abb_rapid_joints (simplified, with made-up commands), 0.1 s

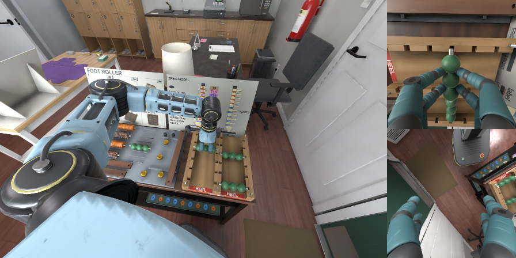R joints 122 84 -91 132 113 -110 -29, 316 -301 315, 0 0 -100, 16 99 0, 112, tips 19 -66 131, 19 66 131, -19 66 131, -19 -66 131. L joints 80 50 -95 109 -100 81 84, 439 185 84, 0 0 -100, 91 41 0, 17, tips 18 16 130, 19 -18 130, -19 -18 131, -19 17 131. Torso joints 666. Base. Head 33 49. Camera 118 42 603, 55 36 -75, 55 -84 0
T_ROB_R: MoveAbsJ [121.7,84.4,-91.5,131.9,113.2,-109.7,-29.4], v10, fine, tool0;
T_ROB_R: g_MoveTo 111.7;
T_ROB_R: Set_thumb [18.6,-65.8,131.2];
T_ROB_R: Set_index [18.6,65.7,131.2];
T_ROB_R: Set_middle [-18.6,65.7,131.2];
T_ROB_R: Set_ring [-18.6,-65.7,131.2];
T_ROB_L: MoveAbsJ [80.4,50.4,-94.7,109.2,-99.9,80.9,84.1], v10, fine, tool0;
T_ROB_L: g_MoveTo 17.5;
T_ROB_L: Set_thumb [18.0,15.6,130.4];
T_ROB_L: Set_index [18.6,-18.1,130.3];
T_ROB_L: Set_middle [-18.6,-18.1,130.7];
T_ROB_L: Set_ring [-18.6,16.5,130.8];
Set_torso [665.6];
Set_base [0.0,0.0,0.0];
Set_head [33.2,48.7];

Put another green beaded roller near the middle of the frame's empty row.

T_ROB_R: MoveAbsJ [121.7,84.4,-91.5,131.8,113.2,-109.7,-29.4], v10, fine, tool0;
T_ROB_L: MoveAbsJ [80.2,50.4,-94.7,109.1,-100.1,80.6,84.1], v20, fine, tool0;
T_ROB_L: g_MoveTo 2.6;
T_ROB_L: Set_thumb [18.3,6.3,127.3];
T_ROB_L: Set_index [18.6,-3.0,124.2];
T_ROB_L: Set_middle [-18.6,-1.6,124.3];
T_ROB_L: Set_ring [-18.6,0.8,124.4];
Set_base [0.1,-0.1,0.0];
